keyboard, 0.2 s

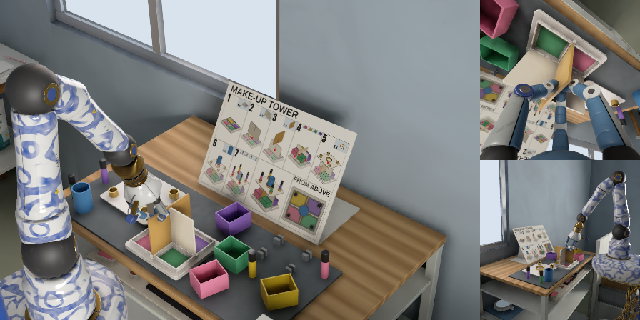R -232 1185 1459, 22 94 25, -74 0 68, 0, tips 0 -10 145, 6 5 145, -4 5 145. Base. Camera 2119, -2 58 82, 100 3 0

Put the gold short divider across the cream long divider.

> f1 z35
